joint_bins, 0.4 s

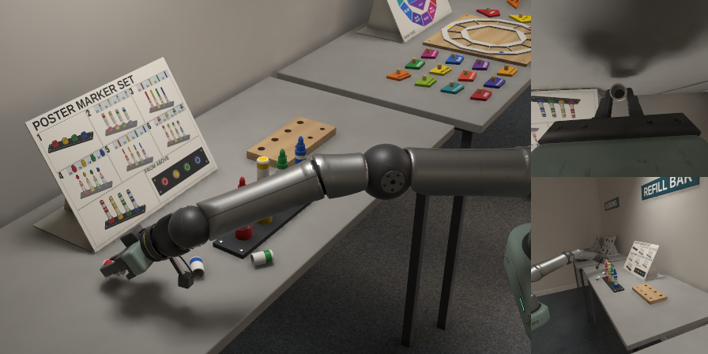R joints -10 77 7 32 -58 34 -114, 926 100 821, 77 -25 -59, 31 95 0, 24. Torso joints 430. Base. Camera 529 1259 1712, 7 -86 -51, -100 -7 -1

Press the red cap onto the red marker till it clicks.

107 94 111 174 134 175 187 34 128 128 128 128
